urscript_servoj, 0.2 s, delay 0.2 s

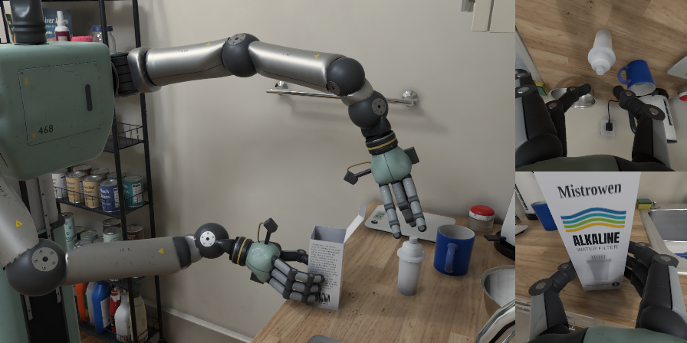R joints 38 3 -82 75 47 -39 123, 680 123 52, 95 22 -21, 23 -97 0, 62, tips 0 -41 145, 23 38 147, 0 38 147, -23 38 147. L joints 103 12 -124 39 -58 15 47, 832 246 175, 43 6 -90, -20 98 -3, 32, tips 0 27 145, 23 -100 132, 0 -23 146, -23 -100 132. Torso joints 807. Camera 977 -658 558, -46 83 -32, 87 49 0
servoj([0.6710, 0.0581, -1.4231, 1.3153, 0.8257, -0.6782, 2.1503]) # right
rq_move(130) # right
set_thumb([0.000, -0.041, 0.145]) # right
set_index([0.023, 0.038, 0.147]) # right
set_middle([0.000, 0.038, 0.147]) # right
set_ring([-0.023, 0.038, 0.147]) # right
servoj([1.7996, 0.2128, -2.1604, 0.6849, -1.0076, 0.2680, 0.8174]) # left
rq_move(190) # left
set_thumb([0.000, 0.027, 0.145]) # left
set_index([0.023, -0.100, 0.132]) # left
set_middle([0.000, -0.023, 0.146]) # left
set_ring([-0.023, -0.100, 0.132]) # left
set_torso([0.807])

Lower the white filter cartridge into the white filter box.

servoj([0.6710, 0.0580, -1.4226, 1.3145, 0.8247, -0.6778, 2.1511]) # right
rq_move(161) # right
set_thumb([0.000, -0.036, 0.144]) # right
set_index([0.023, 0.036, 0.146]) # right
set_middle([0.000, 0.036, 0.146]) # right
set_ring([-0.023, 0.036, 0.146]) # right
servoj([1.7476, 0.1750, -2.1779, 0.6026, -0.9789, 0.2882, 0.8030]) # left
rq_move(197) # left
set_thumb([0.000, 0.026, 0.145]) # left
set_index([0.023, -0.102, 0.129]) # left
set_middle([0.000, -0.022, 0.147]) # left
set_ring([-0.023, -0.102, 0.130]) # left
